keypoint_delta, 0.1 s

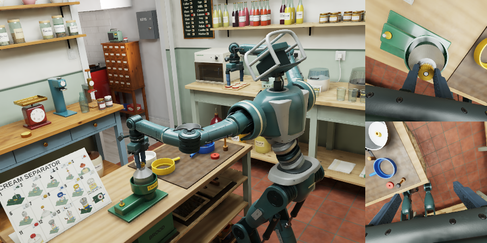R 287 472 1909, 0 100 0, 77 0 64, 110. L -262 674 1299, -1 100 0, 46 1 89, 30. Base. Camera 870, -3 35 94, 100 10 0

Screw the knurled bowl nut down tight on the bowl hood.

L501500500494500492503500509 B500500500
